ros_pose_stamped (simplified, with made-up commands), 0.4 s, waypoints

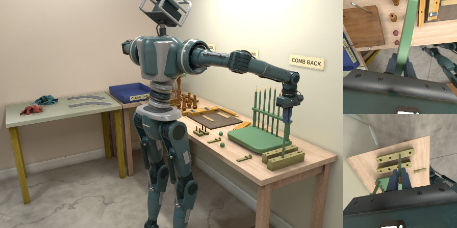R 259 -625 250, -1 1 -100, -96 27 1, 10. L 453 485 344, 1 -1 -100, -56 -83 0, 19. Base. Camera -1093 -1320 765, 63 71 -31, 74 -67 -3
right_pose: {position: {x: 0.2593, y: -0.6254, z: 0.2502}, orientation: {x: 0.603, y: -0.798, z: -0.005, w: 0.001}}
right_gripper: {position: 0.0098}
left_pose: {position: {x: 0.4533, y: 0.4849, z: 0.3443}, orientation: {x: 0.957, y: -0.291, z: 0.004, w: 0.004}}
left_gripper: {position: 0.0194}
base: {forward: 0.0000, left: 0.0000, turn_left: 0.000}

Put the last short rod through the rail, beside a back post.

right_pose: {position: {x: 0.2593, y: -0.6254, z: 0.2613}, orientation: {x: 0.603, y: -0.798, z: -0.005, w: 0.000}}
right_gripper: {position: 0.0003}
left_pose: {position: {x: 0.4533, y: 0.4848, z: 0.3447}, orientation: {x: 0.957, y: -0.291, z: 0.004, w: 0.004}}
left_gripper: {position: 0.0001}
